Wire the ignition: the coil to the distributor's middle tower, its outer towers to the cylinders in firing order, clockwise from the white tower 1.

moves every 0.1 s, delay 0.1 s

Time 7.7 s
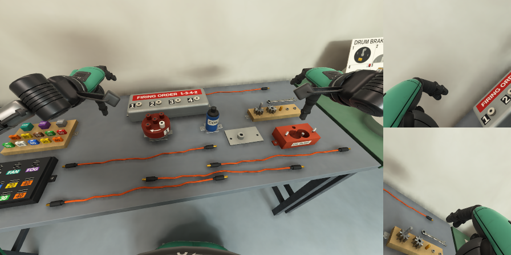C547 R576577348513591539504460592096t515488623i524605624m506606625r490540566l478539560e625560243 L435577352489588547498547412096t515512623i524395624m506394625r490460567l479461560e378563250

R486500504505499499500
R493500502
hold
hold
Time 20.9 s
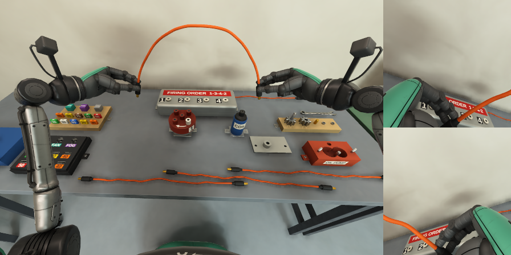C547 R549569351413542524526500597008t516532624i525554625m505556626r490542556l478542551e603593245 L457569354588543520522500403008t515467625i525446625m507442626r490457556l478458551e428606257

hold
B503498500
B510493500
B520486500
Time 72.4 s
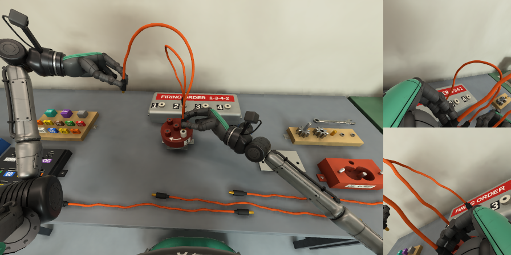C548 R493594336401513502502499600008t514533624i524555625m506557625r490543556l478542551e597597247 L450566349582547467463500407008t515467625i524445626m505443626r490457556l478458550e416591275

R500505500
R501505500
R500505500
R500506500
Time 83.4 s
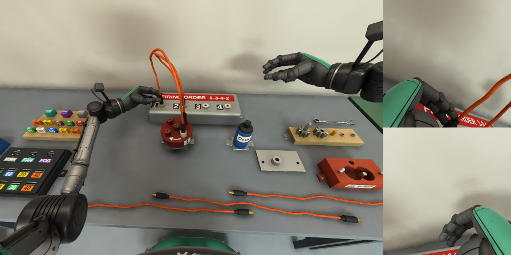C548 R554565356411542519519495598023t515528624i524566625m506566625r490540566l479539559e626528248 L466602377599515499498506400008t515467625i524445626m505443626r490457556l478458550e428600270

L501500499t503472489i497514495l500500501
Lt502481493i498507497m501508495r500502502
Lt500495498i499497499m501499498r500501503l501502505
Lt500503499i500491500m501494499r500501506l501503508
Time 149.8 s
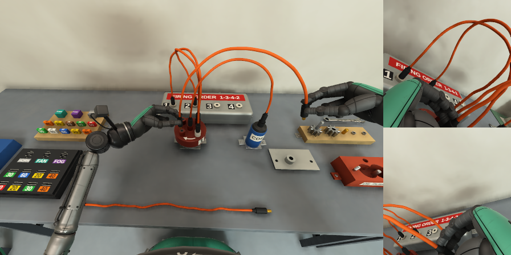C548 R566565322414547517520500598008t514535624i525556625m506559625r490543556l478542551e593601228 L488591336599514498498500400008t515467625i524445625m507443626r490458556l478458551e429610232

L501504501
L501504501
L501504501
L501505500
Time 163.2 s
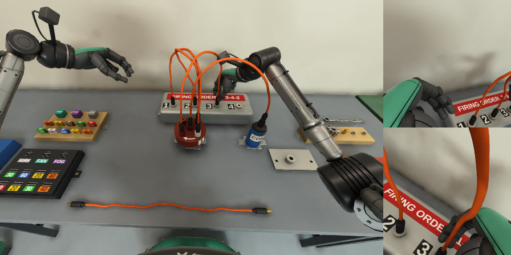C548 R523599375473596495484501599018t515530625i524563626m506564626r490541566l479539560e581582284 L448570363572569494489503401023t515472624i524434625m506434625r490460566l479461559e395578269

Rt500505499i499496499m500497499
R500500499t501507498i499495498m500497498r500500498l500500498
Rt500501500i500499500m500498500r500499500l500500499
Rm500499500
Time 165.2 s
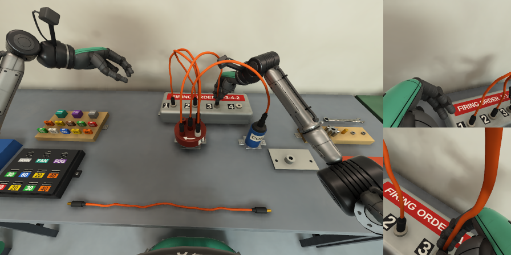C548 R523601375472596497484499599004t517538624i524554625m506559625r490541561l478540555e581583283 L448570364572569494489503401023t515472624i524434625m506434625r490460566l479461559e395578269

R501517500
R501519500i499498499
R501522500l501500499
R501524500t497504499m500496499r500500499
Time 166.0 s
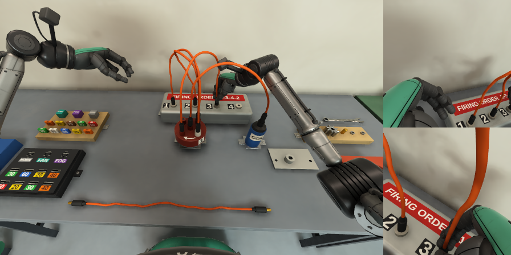C548 R523601376471596499484497599005t519538624i524555625m506560626r490542559l479540554e581584284 L448570364572569495489503401023t515472624i524434625m506434625r490460566l479461559e395578270

Rt498507498r500500499l500500499
hold
R499500497
hold
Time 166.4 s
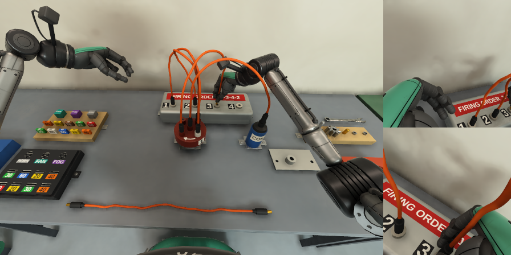C549 R523602375471596497484498599008t516535625i523555625m507560626r490541559l478540554e581584281 L448571363572569494489503401023t515472624i524434625m506434625r490460566l479461559e395578268

hold
Rt501506498i500499500
Rm500495498
Rt500503499i500499500m500498499
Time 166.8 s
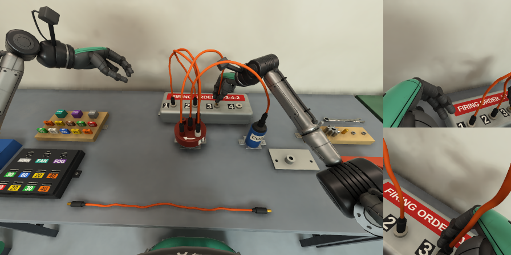C548 R522602375471596498484497599008t517535625i523555625m507560626r490541559l478540553e581584282 L448570363572569494489503401023t515472624i524434625m506434625r490460566l479461559e395578269

Rt499500500i500500499m500501500 L500500499
Rt499499500i500501500m500501500
Rt500498500i500502500m500501500
Rt500497500i500503500m500502500
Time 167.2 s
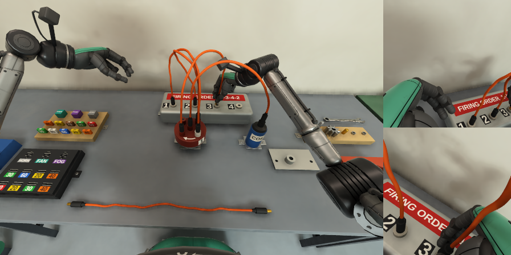C548 R522602375471596498484497599010t516534625i524556625m507562626r490541559l478540553e581584282 L448570363572569494489503401023t515472624i524434625m506434625r490460566l479461559e395578269

Rt500496500i500504500m500504500
Rt499496500i500506500m500503499r500500502l500499502
Ri500505500m500501499l501498503
Rl501498503
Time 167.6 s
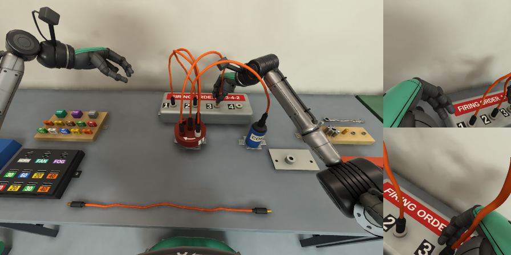C548 R522602375471596498484497599018t516530625i524561625m507565626r490541559l478540554e581584282 L448571363572569494489503401023t515472624i524434625m506434625r490460566l479461559e395578268

Rr500500502l501499503
R500499500i500501501
R500498500r500500502
R500495500r500500502l500500501
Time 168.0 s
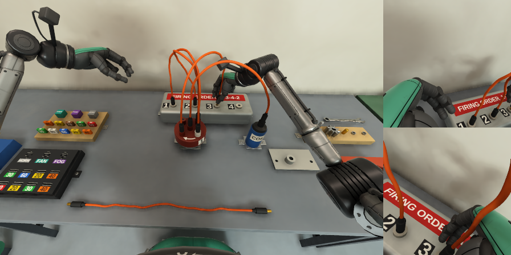C548 R522602375471596498484497599021t515529625i524564625m507565625r490541562l479538557e581584282 L448571363572569494489503401023t515472624i524434625m506434625r490460566l479461559e395578268

R500493499r500500502
R500493499r500500502l500501501
R501495500
R500497500r500499501l500501501
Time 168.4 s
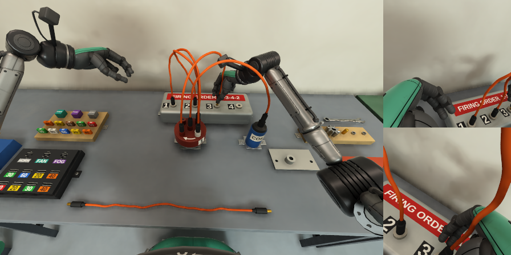C548 R522600375471596498484497599021t515529625i524565626m507565625r490541564l479538559e581584283 L448571363572569494489503401023t515472624i524434625m506434625r490460566l479461559e395578269

R500498500r500499501
hold
hold
hold
R504497499499500499500t500505500i500494500m500496500
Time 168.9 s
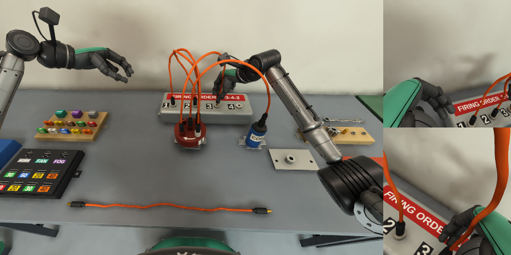C548 R523599375471596498484497599021t515529625i524565626m507565625r490540566l479539560e581583283 L448571363572569494489503401023t515472624i524434625m506434625r490460566l479461559e395578268

R507495499498500498500t500506500m500495500
R507495500t500506500i500494500m500495500
Rt500502499i500497499m500499499
Rt500508497i499495498m499496498r500500499l500500499
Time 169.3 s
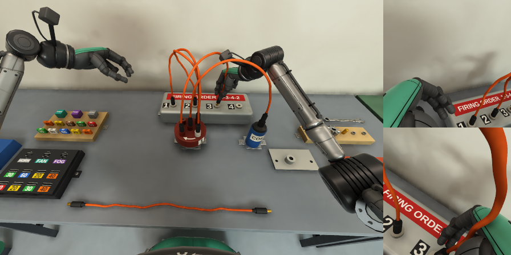C548 R525598375473596496484499599011t515534625i524559626m507561625r490540566l479539560e582582284 L448571363572569494489503401023t515472624i524434625m506434625r490460566l479461559e395578269

Rt499501500i500500499m500497500r500500501l501500500
Rt500504499i500498500m500498500r499500500
Rt501513495i499493498m500494497r500500498l500500498
Rt502515494r500500497l500500497
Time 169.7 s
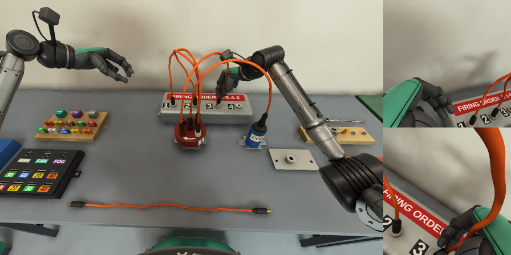C548 R525598375473596496484499599005t515538624i523556625m507559625r490540566l479539559e582582284 L448571363572569494489503401023t515472624i524434625m506434625r490460566l479461559e395578269

Rt500506498i500498499m499496498r500500497
Rt500504499r500500497l501501497
Rt500503499r500500497
R499500499r500500497l500500498
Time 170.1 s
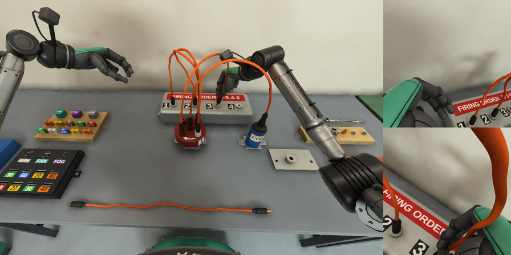C548 R525598375473596496484499599000t516541622i523552624m506560625r490540562l479540556e582582284 L448571363572569494489503401023t515472624i524434625m506434625r490460566l479461559e395578268

R498500499t500503499r500500497l500500498
R497500500l500500498
R497501500m500496499r500501498l500501498
R498502500r500501498l500501498
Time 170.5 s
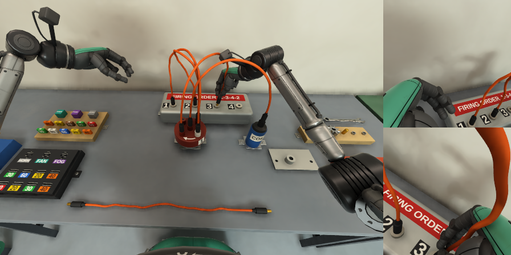C548 R524598375473596496484499599000t516541623i523552624m506560625r490540559l479540553e581582284 L448571363572569494489503401023t515472624i524434625m506434625r490460566l479461559e395578269

R499504499
R500506499t500505498r500501499l500501499
R500508499t500506498i499499500m500495498
R500510499t501507498i499498500r499502499
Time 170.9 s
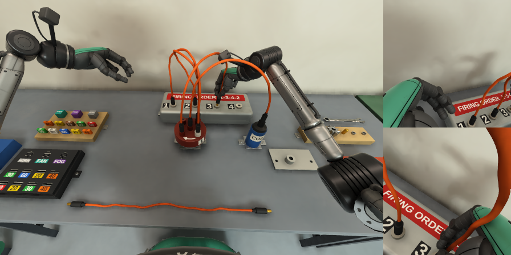C548 R524598375473596497484499599000t516541622i523552624m506560625r490541557l478541551e581582284 L448571363572569494489503401023t515472624i524434625m506434625r490460566l479461559e395578269

R500512498t501508497i499497499m500493497
R499513498
R500512498t500506498i500498499m500494498
R500513498t500502499i500501500m500496499r500500501
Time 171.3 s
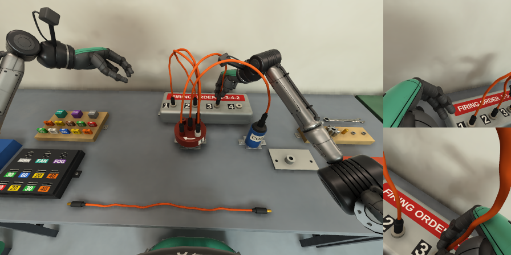C548 R524600375473596497484498599000t516542622i523552624m506560624r490543556l478542551e581583283 L448571363572569494489503401023t515472624i524434625m506434625r490460566l479461559e395578269

R500514498t500501500m500496500r500499502l501499502
R500516498r500499503l501499503
R500518498r500499503l501499503
R500519498r500500503l500499502
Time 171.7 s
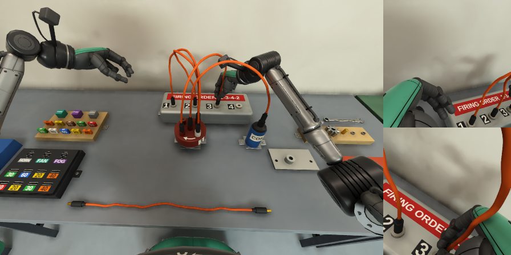C548 R524600376472596498484497599001t516541623i523553624m507560624r490542558l479541553e581583283 L448570364572569494489503401023t515472624i524434625m506434625r490460566l479461559e395578269

R500521498r500500502l500499502
R500523498
R500525497
R500527497r500500501
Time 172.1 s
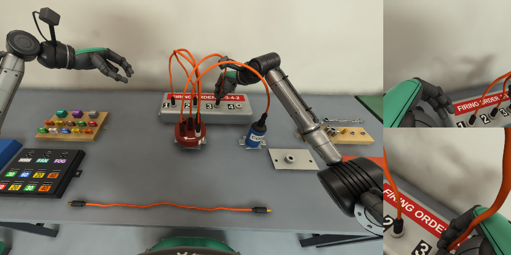C548 R524601376472596499484496599001t517541623i523553624m507560623r490541561l478540555e581584283 L448570364572569495489503401023t515472624i524434625m506434625r490460566l479461559e395578269

R500529497
R502525500t496502500i500499500
R502527500t496503499i500498500m499495499
R502529500t496504499r500500499
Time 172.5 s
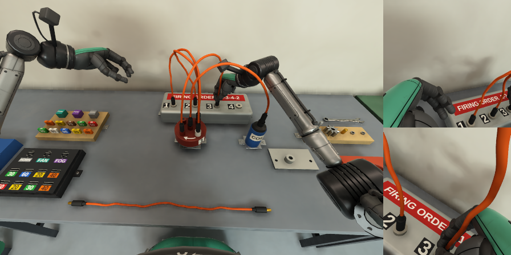C548 R523602376471596499484496599001t520541622i523553624m507561625r490541562l478540556e581585283 L448570364572569495489503401023t515472624i524434625m506434625r490460566l479461559e395578270

R502531500t496505499i499497499m500494498l501500499
R501503504499500500500t496506499m500493498
Rt496507498i499496499r500500499
hold
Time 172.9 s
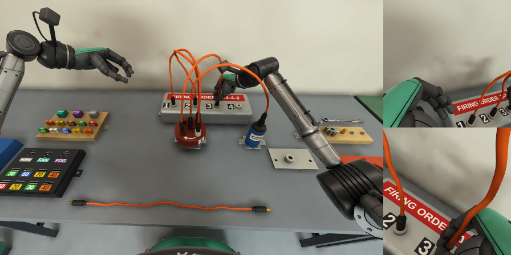C548 R523602376471596499483496599001t520542622i523554624m506561625r490541561l479540555e581585283 L448570364572569495489503401023t515472624i524434625m506434625r490460566l479461559e395578270

Rt497510496m500494497r500500499l500501499
R501505501t497511496i499497499m500494497
Rt497512496m500493497r500501499
R500501502500500500500t497513495i499496498m499492496r500501499l500500499
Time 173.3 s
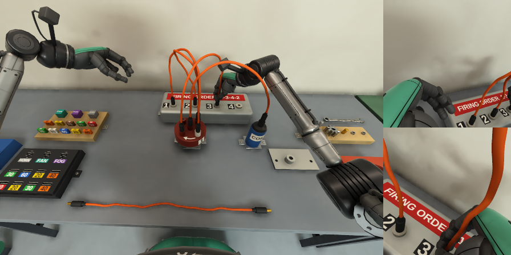C548 R523602376471596499483496599000t520540623i523551624m506559625r490541560l479541554e581585282 L448570364572569494489503401023t515472624i524434625m506434625r490460566l479461559e395578269

Rt497514495i499495498m499492496r500501498
Rt498515494m500491496l500500499
hold
Rt498517493i499495498m500490496r500500499l500501499
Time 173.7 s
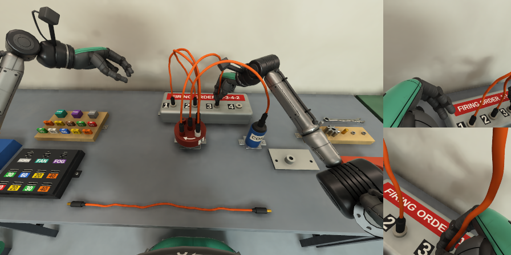C548 R523602375471596498483496598000t520540623i523550624m506559625r490542558l478541553e581584282 L448570363572569494489503401023t515472624i524434625m506434625r490460566l479461559e395578269

R500500500t498518492i499494497m499489495r500500498l500501499
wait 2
R500500501
R500501501t498517493i498495498l500500499 L499499500
R500503502t497509497i499501500m500494497r500499502l501500501 L497496500501499502500
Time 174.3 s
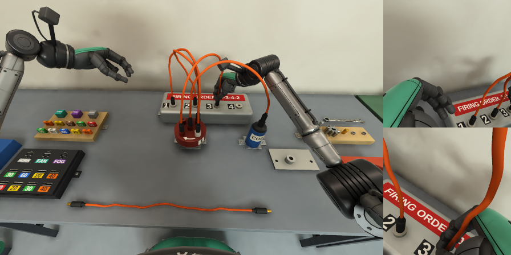C548 R523602375471596498483496599000t519541623i523550624m506559625r490542556l478542552e581584282 L448570363572569494489503401023t515472624i524434625m506434625r490460566l479461559e395578269

R501505502501500500500t496495500i501510501m500502499r500499504l501498505 L493491499503498504500
R502504502501500501500t496488501i502515502m500506500r500498508l501498507 L489485498505497507500
R505502503501500503500t495487501i501514501m501507500r500499504 L484479498507496510500
R511496503500500506500t495487502i500507501r500500502l500499504 L481474498508495512500
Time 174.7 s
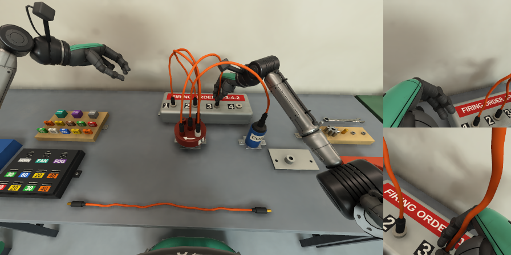C548 R523602376470595500483495598008t519537623i524559625m506561625r490541561l479540556e581585282 L445567363568573499491506401023t515472624i524434625m506434625r490460566l479461559e393576268

R518488503498500510500t495490501i500502500m500502500r500500502l500500502 L480471497509494513500
R524478503497499515500t498497500l500500501 L480470496510494513500
R528471502497499518500t501502500r500500502 L480470495510494513500
R530466498499501517500 L480471496510494513500
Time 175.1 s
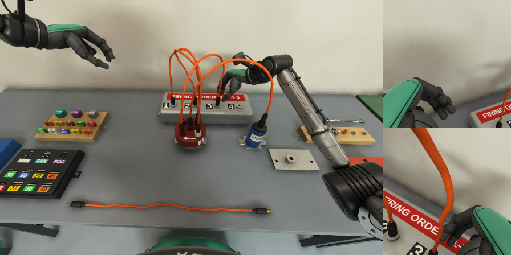C548 R528598377458591497483495599027t514524624i524566625m506566625r490540565l478539560e584584280 L437557362554583513497517402023t515472624i524434625m506434625r490460566l479461559e388570266

R530464494502503512500t501503500 L482473496509494513500
R530463487507506502500 L488479496509495513500
R530462481512508493500 L495484496510495513500
R529461477515510485500 L502492495510494513500
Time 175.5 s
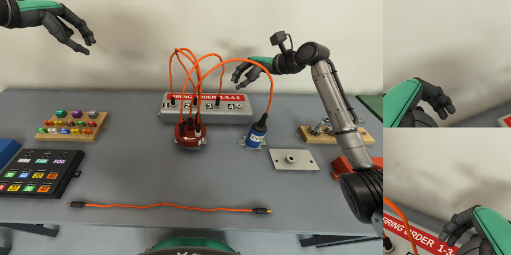C548 R540583375444583501488490599024t515527624i524566625m506566625r490540566l478539560e591583277 L429547361536589528501530405023t515472624i524434625m506434625r490460566l479461559e384564264

R529461475517512481500 L507496495509494513500
R528461475517513479500 L511499495509494513500
R529463475517513479500 L512500496509494513500
R529463475517512479500 L512501496510494513500
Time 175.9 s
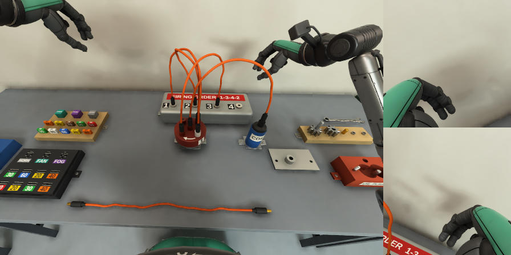C548 R553568367467590529499469595024t515528624i524566625m506566625r490540566l478539560e602581268 L430544360517589542502543409023t515472624i524434625m506434625r490460566l479461559e382563262

R528464476516512480500 L512501496510494513500
R526466478515511481500 L511501496509495512500
R522471481513510484500 L509501497507496511500
R516480486510507488500 L506501498505497508500
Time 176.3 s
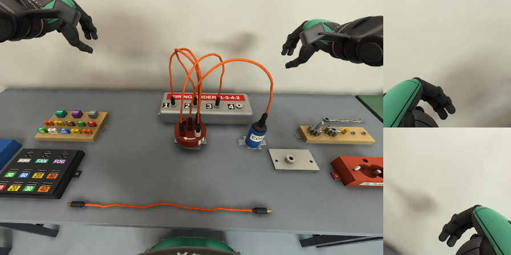C548 R565553358497585553503447585024t515528624i524566625m506566625r490540566l478539560e611577260 L434544359497584554500554416023t515472624i524434625m506434625r490460566l479461559e383563263

R510488492506505493500 L504500499503498505500
R505495497
L501500500
R500500500500500499500
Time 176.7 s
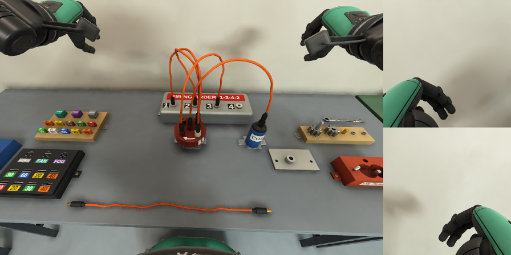C548 R571547355511579561503439579024t515528624i524566625m506566625r490540566l478539560e614575257 L436544359489580558498559419023t515472624i524434625m506434625r490460566l479461559e383564264

hold
hold
hold
B495500500
B485499500
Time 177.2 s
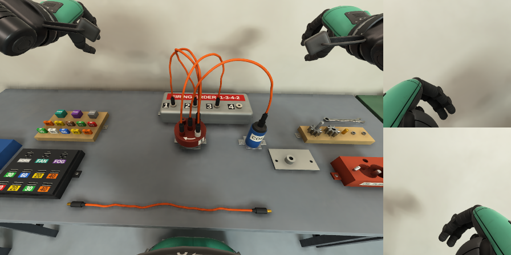C548 R571547355512578561502438579024t515528624i524566625m506566625r490540566l478539560e614575257 L436544359489580558498559419023t515472624i524434625m506434625r490460566l479461559e384564264

B471498500
B458496500
B446496500
B438495499
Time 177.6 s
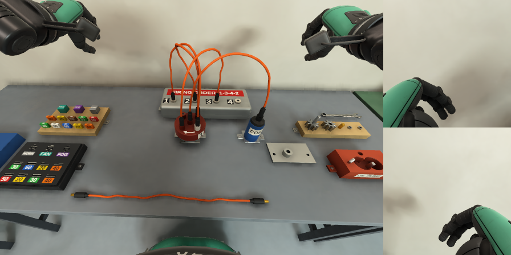C549 R571548354512579560502439579024t515528624i524566625m506566625r490540566l478539560e614575255 L436545358489581558498558419023t515472624i524434625m506434625r490460566l479461559e384564262

B433495499
B433495500
B436496500
B442496500
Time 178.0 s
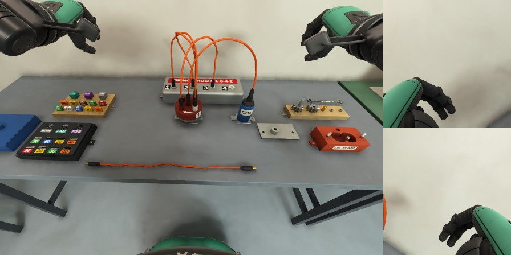C548 R571547355512578561502438579024t515528624i524566625m506566625r490540566l478539560e614575257 L436544359489580558498559419023t515472624i524434625m506434625r490460566l479461559e383564264

B450496499
B461497500
B475498500
B489499500
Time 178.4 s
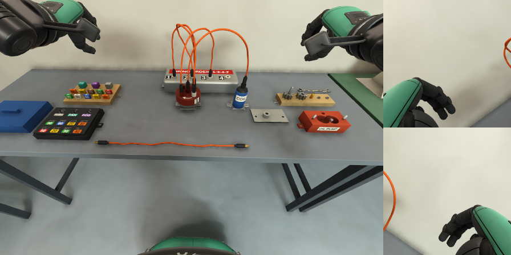C548 R571547355512578561502438579024t515528624i524566625m506566625r490540566l478539560e614575258 L436544359489580559498559419023t515472624i524434625m506434625r490460566l479461559e383564265

hold
hold
hold
hold
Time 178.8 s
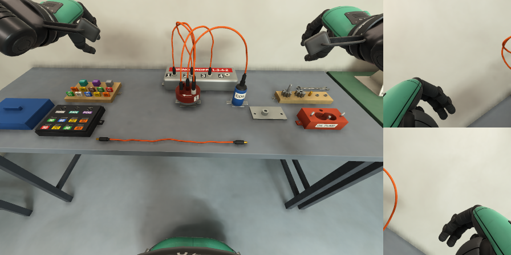C548 R571547355512579561502439579024t515528624i524566625m506566625r490540566l478539560e614575256 L436545358489581558498558419023t515472624i524434625m506434625r490460566l479461559e384564263

hold
hold
hold
hold
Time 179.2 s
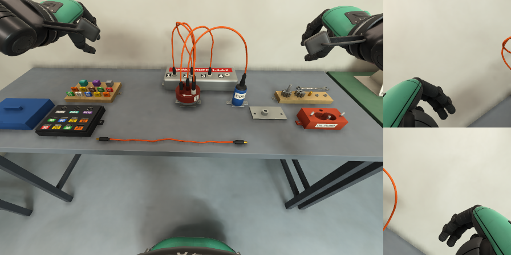C548 R571547355512578561502438579024t515528624i524566625m506566625r490540566l478539560e614575257 L436544359489580558498559419023t515472624i524434625m506434625r490460566l479461559e383564264

hold
hold
R496506497497500500500t500497500i500503500m500503500 L497507497497500500500t500503500i500497500m500497500
R490516495492500500500 L494517495493500500500
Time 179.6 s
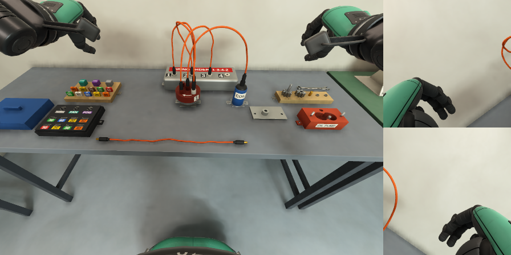C548 R571547355512578561502439579024t515528624i524566625m506566625r490540566l478539560e614575257 L436545359489581558498558419023t515472624i524434625m506434625r490460566l479461559e384564264

R480531492485500500500m500502500 L488533491486500500500
R473543489479500500500 L483546488481500501500
R467554486475500501500 L479557485476500501500
R465558485473500501500 L478563484474499501500
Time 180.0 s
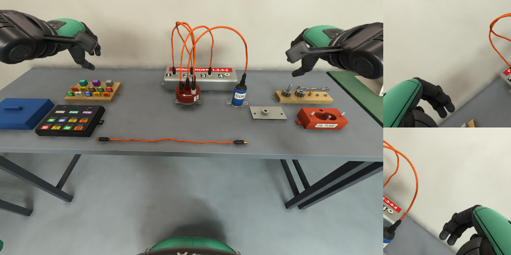C548 R564559351512588546502454589029t515525624i524569625m506569625r490540566l478539560e611576261 L431557355489589544498544410029t515475624i524431625m506431625r490460566l479461559e381563259

R466559485474500500500 L479564484475499500500
R469557487477500500500 L481562485478500500500
R475555489483501500500 L483558487485500501500
R481552491490501500500 L486553488491500501500
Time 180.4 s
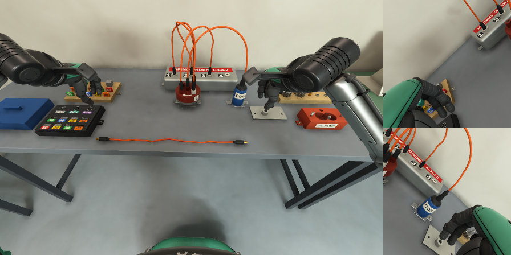C548 R551583343512598513502487599029t515525624i524569625m506569625r490540566l478539560e602581267 L423583347488599512498512401029t515475624i524431625m506431625r490460566l479461559e378561252

R486550492495500500500 L489550489
R489548494 L491547491e495493485
R491545495 L493544492500500500500e496495488
R492541495 L493539494
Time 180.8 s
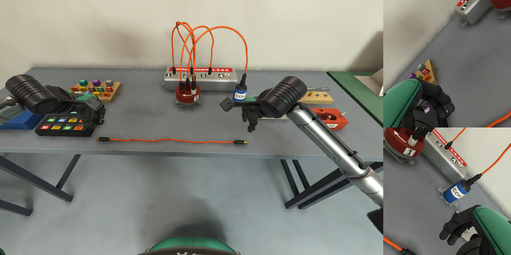C548 R544603340513599503502497600029t515525624i524569625m506569625r490540566l478539560e599588263 L418604343488599504498504400029t515475624i524431625m506431625r490460566l479461559e376559245

R494531496 L495530495
R495520498 L496519497
R498509499 L499509498
L500503499
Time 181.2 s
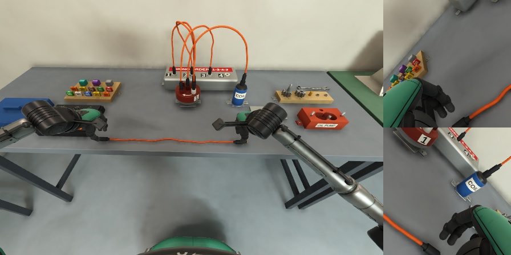C548 R542616338512599503502497600029t515525624i524569625m506569625r490540566l478539560e599591258 L416616340488599504498504400029t515475624i524431625m506431625r490460566l479461559e375559242

hold
hold
R500500500
R499501501 L500500501
R499503502 L501502502
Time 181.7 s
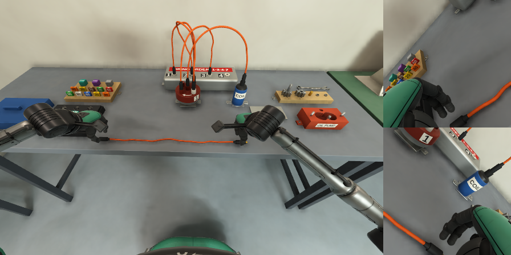C548 R541617338512599503502497600029t515525624i524569625m506569625r490540566l478539560e599591258 L416617340488599504498504400029t515475624i524431625m506431625r490460566l479461559e375559242

R498506504 L501506504
R498510507500499500500 L502510506
R497513508 L502513507500499500500
R498515506 L502514505
